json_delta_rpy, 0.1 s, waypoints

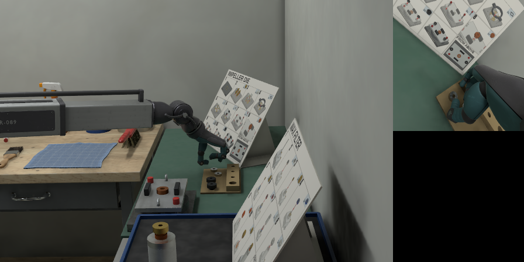R 868 -164 930, 1 -1 -100, 98 -21 1, 16, tips 17 23 104, 17 72 106, 6 36 87, -9 31 79, -18 33 70. Base. Camera -135 -1651 1573, 51 81 -28, 84 -54 -4

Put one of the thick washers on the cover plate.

{"arm": {"position": {"x": 0.3, "y": 0.0, "z": -4.0}, "rotation": {"roll": 0.4, "pitch": -0.3, "yaw": -0.8}, "thumb": {"thumb_x": -0.2, "thumb_y": 0.3, "thumb_z": -0.1}, "index": {"index_x": 0.2, "index_y": -0.4, "index_z": -0.8}, "middle": {"middle_x": -0.2, "middle_y": 0.2, "middle_z": -0.5}, "ring": {"ring_x": 0.0, "ring_y": -0.3, "ring_z": -0.3}, "little": {"little_x": 0.5, "little_y": -0.4, "little_z": -0.1}}, "base": {"forward": -0.1, "left": 0.1, "turn_left": 0.0}}
